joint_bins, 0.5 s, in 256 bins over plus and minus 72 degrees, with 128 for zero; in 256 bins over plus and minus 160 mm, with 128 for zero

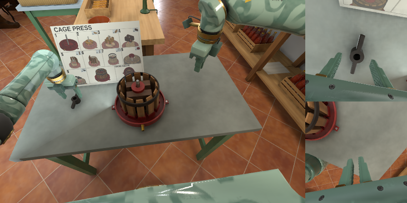R joints 100 44 -96 98 -126 107 -24, 503 -237 242, 6 -8 -100, 70 -71 10, 13. L joints 60 25 -44 47 81 -105 -142, 588 327 52, 0 0 -100, -8 -100 0, 66. Torso joints 386. Base. Camera 122 -10 592, 57 -8 -82, -13 -99 0

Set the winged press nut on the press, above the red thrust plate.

128 128 128 128 128 128 128 30 128 126 127 123 126 132 124 139 128 128 128 128
